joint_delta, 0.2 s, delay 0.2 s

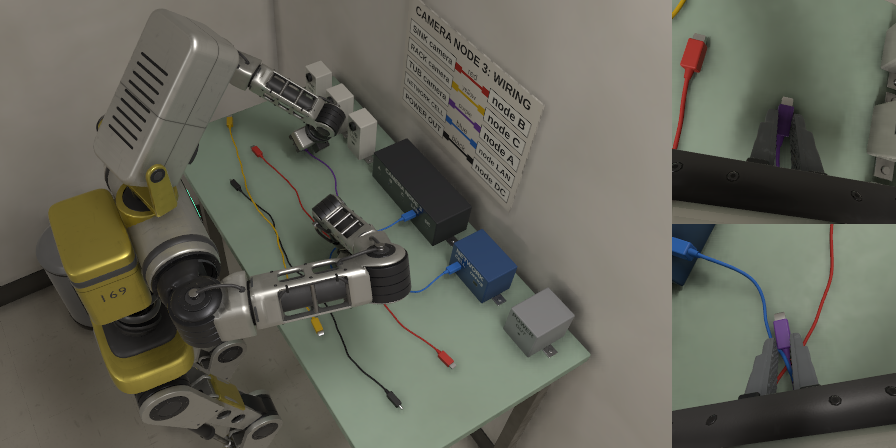R joints 94 17 -119 105 -116 92 145, 445 -137 26, 36 -47 -81, -79 -61 0, 15. L joints 89 38 -113 84 72 -96 -32, 476 332 20, -8 58 -81, 99 15 1, 15. Torso joints 413. Base. Camera -14 -808 1222, 29 56 -78, 89 -45 1

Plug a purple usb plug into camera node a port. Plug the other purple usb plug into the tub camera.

R542492526534506500436485 L546545474613445530421485 T502 B500500500
